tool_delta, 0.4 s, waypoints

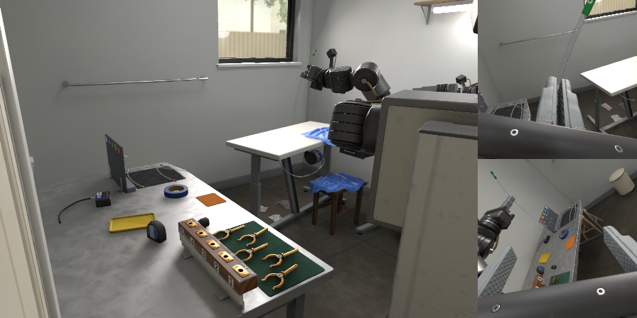R 645 163 1224, -84 14 52, 49 58 65, 110. L 253 85 1321, -40 0 91, 85 37 38, 4. Base. Camera 641, 0 30 95, 100 0 0

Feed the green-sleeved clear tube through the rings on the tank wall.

R500497503500500500500 L499496501500500500496 B521500515
